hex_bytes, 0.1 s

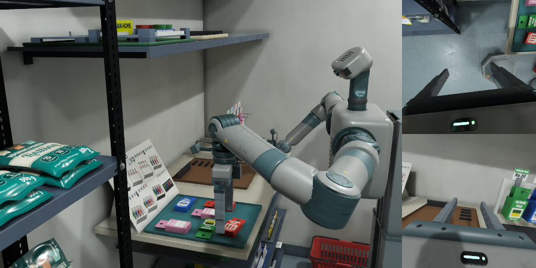R 198 631 2123, -94 -1 33, 33 0 94, 72. L 59 520 1015, 0 100 0, 23 0 97, 128. Base. Camera 788, 0 26 96, 100 2 0

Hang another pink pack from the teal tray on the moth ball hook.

7D96B481A80174A80270A800800800800800800000800800800
